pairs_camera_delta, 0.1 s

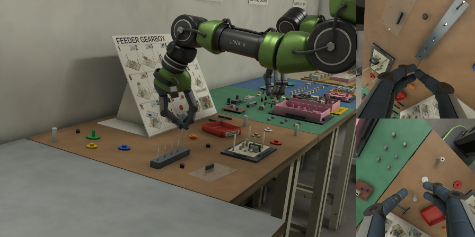R 300 -83 1529, -8 97 25, 25 26 -93, 31, tips 0 -25 146, 12 23 147, -12 23 146. L 11 9 1208, 22 88 42, -98 18 12, 0, tips 0 6 146, 12 -7 147, -12 -5 147. Base. Camera 391, 9 -96 -25

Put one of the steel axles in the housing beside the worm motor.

R: position x=+0 y=+0 z=+0 grip=+1 thumb thumb_x=+0 thumb_y=+0 thumb_z=+0 index index_x=+0 index_y=+0 index_z=+0 middle middle_x=+0 middle_y=+0 middle_z=+0 | L: position x=-2 y=-1 z=+1 rotation rx=+0.9 ry=-10.1 rz=-2.6 thumb thumb_x=+0 thumb_y=-2 thumb_z=-1 index index_x=+0 index_y=+2 index_z=-1 middle middle_x=+0 middle_y=+1 middle_z=+0 | base forward=+0 left=+0 turn_left=+0.0
